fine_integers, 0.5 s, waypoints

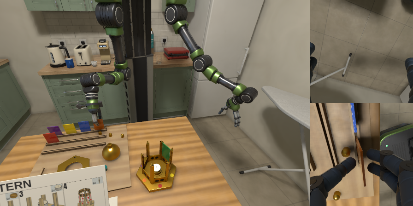R 337 -425 939, -3 1 -100, -97 25 3, 15, tips 0 -16 146, 12 16 147, -12 16 147. L 568 399 839, 0 0 -100, -100 0 0, 126, tips 0 75 145, 12 -74 147, -12 -74 147. Base. Camera 1056 -428 1484, -75 38 -54, 45 89 1
33688,-42515,93850,19076,-24703,-355,1544,0,-1648,14598,1152,1608,14686,-1151,1604,14687,56776,39917,83896,22197,-22224,-29,12610,0,7519,14543,1151,-7410,14652,-1152,-7410,14652,0,0,0

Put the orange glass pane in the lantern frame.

33670,-42504,93869,19079,-24698,-340,0,0,-731,14609,1152,481,14696,-1151,477,14698,56759,39927,83900,22206,-22233,-26,12610,0,7519,14542,1152,-7410,14652,-1152,-7410,14652,2,11,1
